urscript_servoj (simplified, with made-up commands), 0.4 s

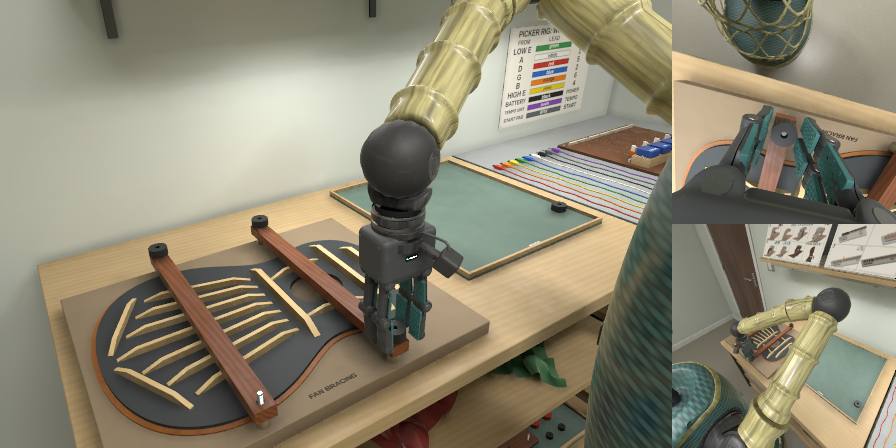R joints 122 12 74 129 -69 -65 -60, 412 137 81, 0 0 -100, 20 98 0, 39. Torso joints 492. Base. Camera 63 554 501, 66 -60 -45, -68 -73 -2
servoj([2.1280, 0.2008, 1.2944, 2.2428, -1.2041, -1.1373, -1.0550])
rq_move(167)
set_torso([0.492])
set_base([0.000, 0.000, 0.0000])

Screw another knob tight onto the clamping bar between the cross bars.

servoj([2.1094, 0.2042, 1.3056, 2.2454, -1.2192, -1.1515, -1.2068])
rq_move(255)
set_torso([0.494])
